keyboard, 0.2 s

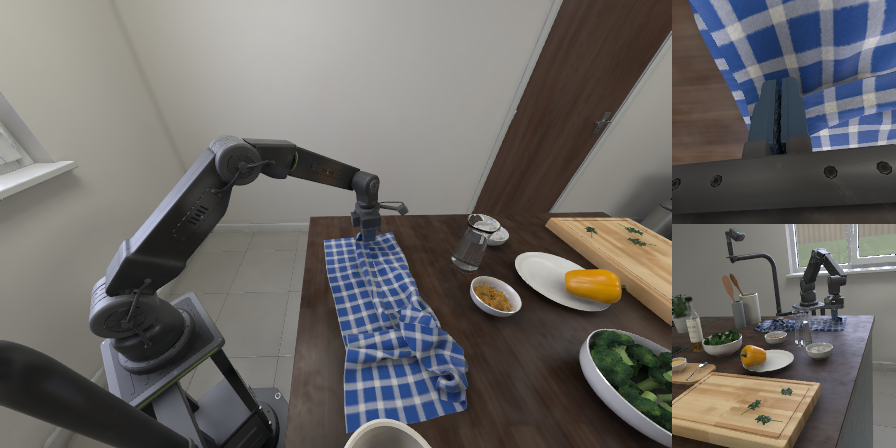R 102 448 542, 12 99 0, 12 -2 -99, 2. Camera 492, 0 59 81, 100 0 0

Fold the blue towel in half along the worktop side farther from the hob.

> a11 r15 l8 z2
